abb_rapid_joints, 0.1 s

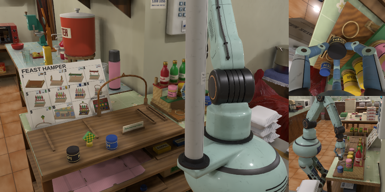R joints 32 28 115 9 30 -38, 360 -236 103, 1 1 -100, 100 -3 1, 42, tips 0 -30 146, 26 15 146, -25 14 146. Torso joints 282. Base. Camera -491 666 634, 75 -52 -40, -56 -83 3
MoveAbsJ [32.1,28.1,115.5,8.9,30.2,-38.0], vmax, fine, tool0;
g_MoveTo 42.4;
Set_thumb [0.0,-29.5,146.3];
Set_index [25.9,14.8,146.4];
Set_middle [-24.6,13.9,146.4];
Set_torso [281.7];
Set_base [0.0,0.0,0.0];

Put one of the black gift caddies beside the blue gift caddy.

MoveAbsJ [36.1,31.7,108.1,8.2,33.9,-41.1], vmax, fine, tool0;
g_MoveTo 27.5;
Set_thumb [0.0,-20.7,143.4];
Set_index [14.6,8.3,142.0];
Set_middle [-13.0,7.6,141.6];
Set_base [-0.2,0.2,0.0];
